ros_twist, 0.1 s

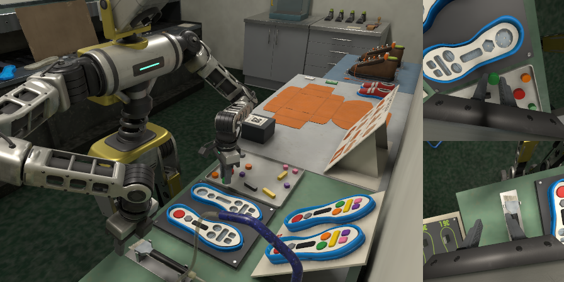R 326 -306 926, -29 -3 -96, -8 100 0, 50. L 316 101 865, 0 1 -100, -86 52 1, 24. Base. Camera 806 -603 1512, -53 68 -51, 79 61 -1

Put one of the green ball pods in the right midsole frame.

right_twist: {linear: {x: 0.000, y: 0.000, z: 0.000}, angular: {x: 0.00, y: 0.00, z: 0.00}}
right_gripper: {position: 0.050}
left_twist: {linear: {x: 0.095, y: -0.191, z: -0.003}, angular: {x: -0.03, y: 0.01, z: -0.56}}
left_gripper: {position: 0.018}
cmd_vel: {linear: {x: 0.000, y: 0.000}, angular: {z: 0.00}}
